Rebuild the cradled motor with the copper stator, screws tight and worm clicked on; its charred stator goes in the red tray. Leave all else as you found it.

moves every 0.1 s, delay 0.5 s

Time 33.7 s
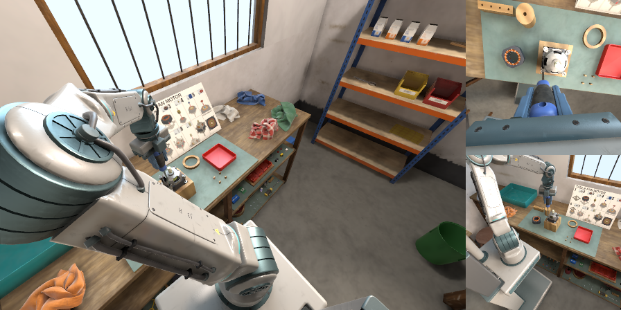C546 R440624364499600501550500587031e460534284

R500502500499446500500
R500502500499445500500
R500502500499445500500
R501502500499446500500
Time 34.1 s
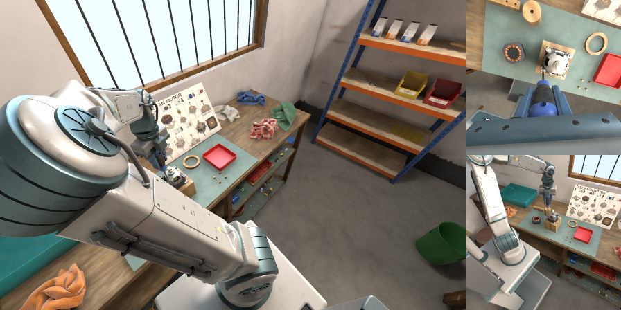C546 R440624364500600501520499598031e464531286

R501502499500446500500
R501502499500445500500
R500502500500445500500e507498507
R500502500500446499500
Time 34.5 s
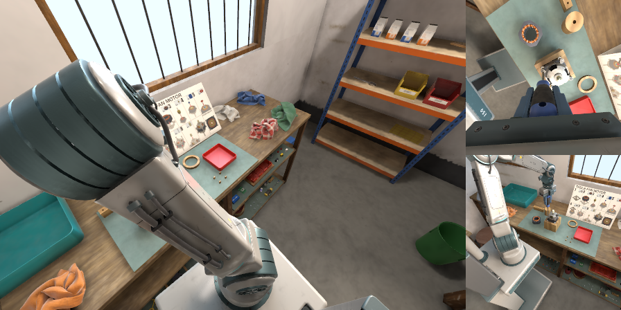C546 R440624364499600500443499582031e473527292

R500502500500446499500
R501502500500445500500
R501502501500445500500
R500502501500446500500
